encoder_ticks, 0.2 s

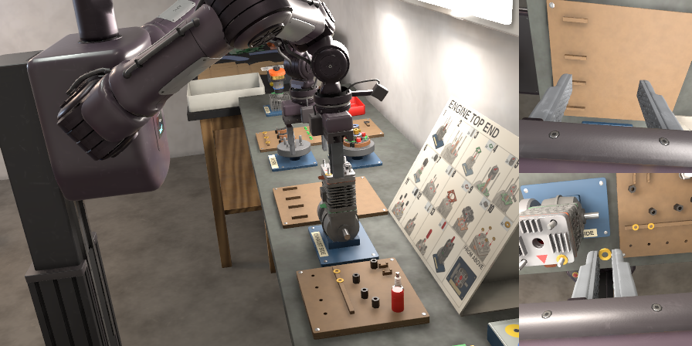R joints 124 22 -116 103 -71 28 -12, 462 -73 198, 0 0 -100, 1 -100 0, 13. L joints 125 49 -131 112 -70 15 58, 453 254 129, 0 0 -100, 100 1 0, 69. Torso joints 753. Base. Camera 278 -1108 630, 3 93 -38, 99 -8 -11
3462,2294,730,3221,1239,2365,1914,13,3468,2609,560,3317,1255,2223,2706,69,753,0,0,2048

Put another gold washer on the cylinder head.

3474,2192,737,3126,1245,2420,1928,9,3467,2610,560,3317,1256,2222,2705,69,753,0,0,2048
